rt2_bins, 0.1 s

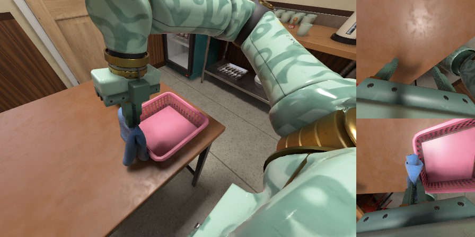R 457 -113 142, 0 22 -98, -2 -98 -22, 8. L 472 274 152, 0 -9 -100, -81 -58 5, 89. Base. Head -43 49. Camera 237 -53 380, 48 -45 -75, -68 -73 0

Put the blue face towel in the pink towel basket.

0 128 122 126 131 128 128 244 128 128 128 128 128 128 49 128 128 128 128 128
